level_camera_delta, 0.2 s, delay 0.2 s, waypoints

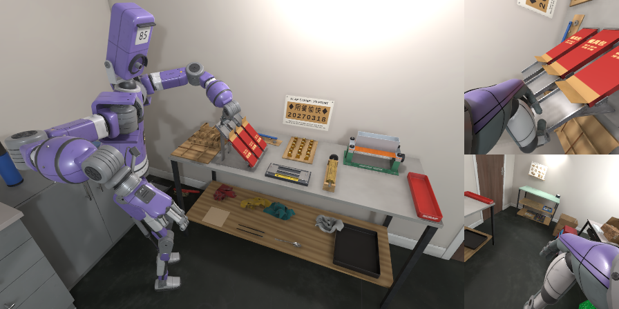R -179 509 480, 13 97 22, 87 -1 -48, 88, tips 15 -5 124, 24 98 126, 6 98 125, -10 40 66. L -70 626 1290, -60 75 25, -42 -3 -91, 4, tips 17 -33 106, 18 -61 108, 6 -43 73, -10 -40 65. Base. Camera 881, -1 54 84, 100 1 0

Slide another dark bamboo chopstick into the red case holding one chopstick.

R501500501500500500501t500500500i500501500m500500500r500500499 L460450580506475488499t500501500i500500500m500499502r500500500 B500500500
